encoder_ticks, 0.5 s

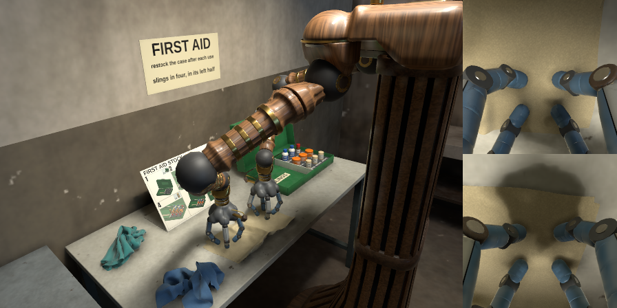R joints 12 74 -134 105 58 -55 -112, 423 22 819, 0 0 -100, -74 -67 0, 55, tips 0 -37 179, 37 0 179, 0 37 179, -37 0 179. L joints 64 68 -132 110 53 -64 15, 458 288 820, -4 0 -100, -67 74 3, 50, tips 0 35 179, 35 0 179, 0 -35 179, -35 0 179. Torso joints 530. Base. Camera -231 1122 1678, 56 -73 -40, -81 -59 -5
2181,2889,526,3242,2704,1419,773,55,0,-37,179,37,0,179,0,37,179,-37,0,179,2779,2826,543,3303,2650,1324,2224,50,0,35,179,35,0,179,0,-35,179,-35,0,179,530,0,0,2048

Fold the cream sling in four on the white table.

2179,2887,525,3238,2703,1418,774,56,0,-38,179,37,0,178,0,37,178,-39,1,180,2797,2834,536,3303,2642,1336,2213,51,0,36,179,35,0,179,0,-35,179,-36,0,180,530,0,0,2048
